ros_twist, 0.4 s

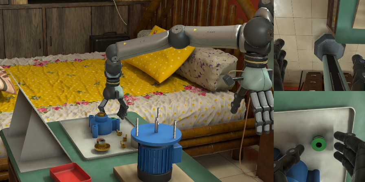R 541 -661 35, -1 -1 -100, -100 -4 1, 59, tips 0 -39 145, 23 36 147, 0 37 146, -23 36 147. L 448 212 339, 0 0 -100, 0 -100 0, 126, tips 0 76 145, 23 -74 147, 0 -74 147, -23 -74 147. Base. Camera 1162 1165 781, -36 -88 -31, -93 37 2

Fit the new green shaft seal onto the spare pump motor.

right_twist: {linear: {x: 0.003, y: -0.002, z: -0.032}, angular: {x: 0.00, y: 0.00, z: 0.00}}
right_gripper: {position: 0.025}
right_thumb: {thumb_x: 0.000, thumb_y: 0.033, thumb_z: 0.000}
right_index: {index_x: 0.000, index_y: -0.030, index_z: 0.000}
right_middle: {middle_x: 0.000, middle_y: -0.032, middle_z: 0.000}
right_ring: {ring_x: 0.000, ring_y: -0.030, ring_z: 0.000}
left_twist: {linear: {x: 0.000, y: 0.000, z: 0.000}, angular: {x: 0.00, y: 0.00, z: 0.00}}
left_gripper: {position: 0.126}
left_thumb: {thumb_x: 0.000, thumb_y: 0.000, thumb_z: 0.000}
left_index: {index_x: 0.000, index_y: 0.000, index_z: 0.000}
left_middle: {middle_x: 0.000, middle_y: 0.000, middle_z: 0.000}
left_ring: {ring_x: 0.000, ring_y: 0.000, ring_z: 0.000}
cmd_vel: {linear: {x: 0.000, y: 0.000}, angular: {z: 0.000}}
